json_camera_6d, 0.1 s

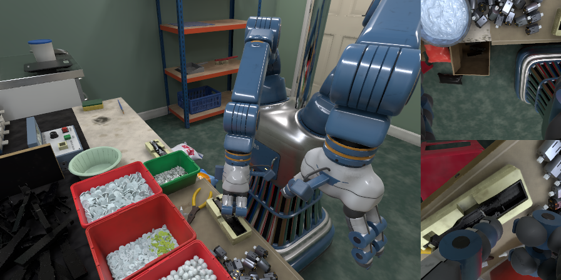R 55 162 593, -7 96 28, -8 27 -96, 6, tips 0 -1 114, 15 27 95, -15 28 95. L 181 118 382, 1 85 52, -55 -43 71, 115, tips 0 72 116, 15 -71 117, -15 -71 117. Camera 510, -1 -85 -52
{"right": {"position": [0.055, 0.162, 0.593], "rotation": [0.994, 0.087, -0.062, -0.083, 0.270, -0.959], "gripper": 0.006, "thumb": [0.000, -0.001, 0.114], "index": [0.015, 0.027, 0.095], "middle": [-0.015, 0.028, 0.095]}, "left": {"position": [0.181, 0.118, 0.382], "rotation": [-0.833, 0.295, -0.468, -0.553, -0.432, 0.712], "gripper": 0.115, "thumb": [0.000, 0.072, 0.116], "index": [0.015, -0.071, 0.117], "middle": [-0.015, -0.071, 0.117]}}

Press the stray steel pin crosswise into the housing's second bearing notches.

{"right": {"position": [0.055, 0.163, 0.596], "rotation": [0.968, 0.166, -0.187, -0.221, 0.224, -0.949], "gripper": 0.006, "thumb": [0.000, 0.000, 0.114], "index": [0.015, 0.028, 0.096], "middle": [-0.016, 0.027, 0.095]}, "left": {"position": [0.181, 0.118, 0.382], "rotation": [-0.833, 0.294, -0.469, -0.553, -0.432, 0.712], "gripper": 0.115, "thumb": [0.000, 0.072, 0.116], "index": [0.015, -0.071, 0.117], "middle": [-0.015, -0.071, 0.117]}}
